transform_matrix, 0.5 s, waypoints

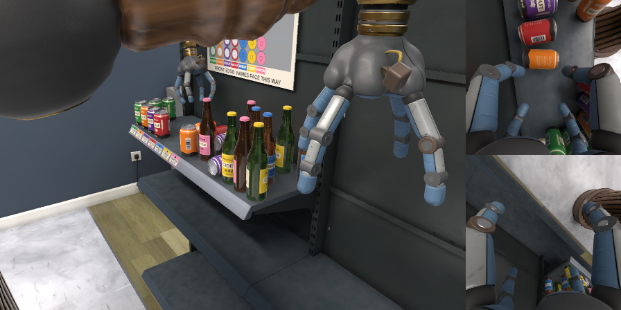R 503 -646 299, 0 0 -100, 0 100 0, 195, tips 0 -110 179, 109 0 179, 0 109 179, -109 0 179. L 804 392 155, -3 -27 -96, -75 -63 20, 108, tips 0 64 179, 63 0 179, 0 -64 179, -63 0 179. Base. Camera 81 -921 502, 53 76 -38, 82 -57 1
right matrix: -1.000 0.000 -0.002 0.503 0.000 1.000 0.002 -0.646 0.002 0.002 -1.000 0.299; gripper: 0.195; thumb: 0.000 -0.110 0.179; index: 0.109 0.000 0.179; middle: 0.000 0.109 0.179; ring: -0.109 0.000 0.179
left matrix: 0.658 -0.752 -0.029 0.804 -0.729 -0.628 -0.272 0.392 0.187 0.200 -0.962 0.155; gripper: 0.108; thumb: 0.000 0.064 0.179; index: 0.063 0.000 0.179; middle: 0.000 -0.064 0.179; ring: -0.063 0.000 0.179
base: 0.000 0.000 0.000

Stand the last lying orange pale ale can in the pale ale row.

right matrix: -1.000 0.000 -0.001 0.504 0.000 1.000 0.001 -0.646 0.001 0.001 -1.000 0.299
left matrix: 0.641 -0.767 -0.034 0.810 -0.729 -0.594 -0.341 0.331 0.241 0.243 -0.939 0.075
